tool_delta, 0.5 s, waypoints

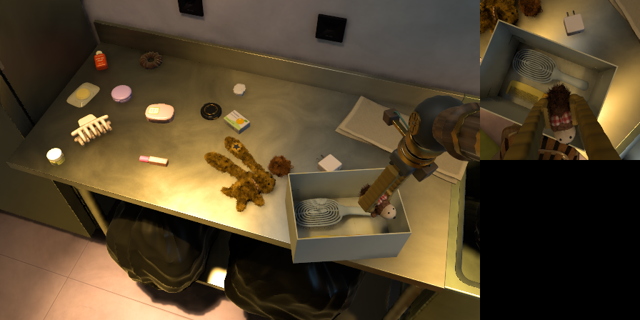R 292 892 535, -9 99 15, 84 0 54, 30. Camera 1088, -2 81 59, 100 3 0

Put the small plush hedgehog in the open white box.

R483500596500500500499
